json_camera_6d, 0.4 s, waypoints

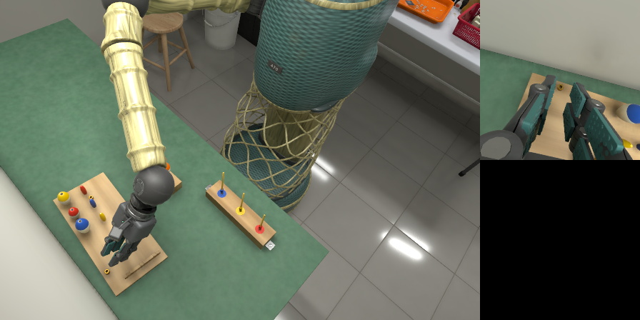R -305 228 807, -51 75 42, -69 -65 32, 22. Base. Camera 1735, 13 -55 -82
{"arm": {"position": [-0.305, 0.228, 0.807], "rotation": [-0.510, 0.125, -0.851, -0.689, -0.651, 0.318], "gripper": 0.022}, "base": [0.000, 0.000, 0.000]}

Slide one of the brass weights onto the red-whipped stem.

{"arm": {"position": [-0.347, 0.273, 0.819], "rotation": [-0.493, 0.174, -0.852, -0.732, -0.612, 0.299], "gripper": 0.022}, "base": [0.000, 0.000, 0.000]}
